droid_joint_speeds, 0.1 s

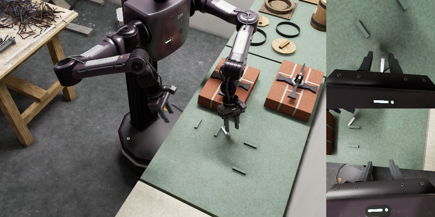R joints 96 95 -75 136 -81 7 -71, 396 -309 198, 38 18 -91, 42 -91 0, 42. L joints 91 4 -99 74 -65 -13 -46, 578 -85 69, 36 -16 -92, -42 -91 0, 38. Torso joints 694. Base. Camera 974 -944 1252, -45 47 -76, 72 69 0

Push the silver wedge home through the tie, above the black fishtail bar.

[0.00, 0.00, 0.00, 0.00, 0.00, 0.00, 0.00, 0.62, -0.04, -0.17, -0.03, -0.28, 0.04, 0.09, -0.13, 0.65, 0.000, 0.000, 0.000, 0.00]
